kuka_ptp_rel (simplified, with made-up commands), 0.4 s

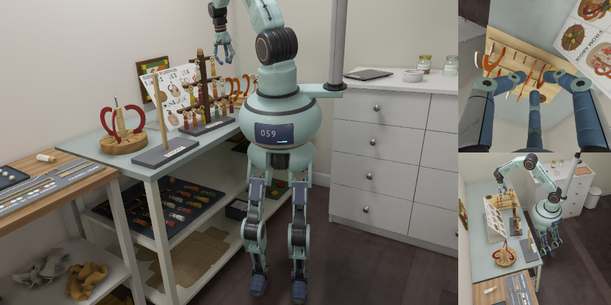R joints 141 38 91 -3 54 -25, -461 -331 1019, -10 7 -99, -41 -91 -2, 30, tips 0 -23 147, 20 12 146, -20 12 147. Torso joints 288. Base. Camera 1241 202 1283, -87 -28 -40, -28 96 -7

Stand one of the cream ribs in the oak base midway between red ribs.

PTP_REL {A1 8.96, A2 3.56, A3 -4.07, A4 -1.58, A5 -1.13, A6 -11.07}
GRIP(30.4)
